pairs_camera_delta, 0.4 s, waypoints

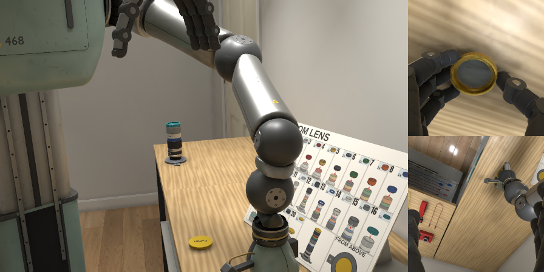R -55 -135 614, 4 97 24, 77 -19 61, 126, tips 0 -75 145, 23 74 147, 0 74 147, -23 74 147. L 117 312 737, 5 97 24, -46 -19 87, 48, tips 0 31 144, 23 -27 146, 0 -35 147, -23 -26 146. Base. Camera 1363, -5 -97 -24

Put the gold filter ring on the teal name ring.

R: position x=+0 y=-1 z=+1 rotation rx=-0.1 ry=+0.0 rz=+0.0 | L: position x=-9 y=-57 z=+67 rotation rx=+0.7 ry=+11.5 rz=+3.2 grip=-15 thumb thumb_x=+0 thumb_y=-14 thumb_z=-3 index index_x=+0 index_y=+6 index_z=-1 middle middle_x=+0 middle_y=+14 middle_z=-2 ring ring_x=+0 ring_y=+3 ring_z=-1 | base forward=+0 left=+0 turn_left=+0.0
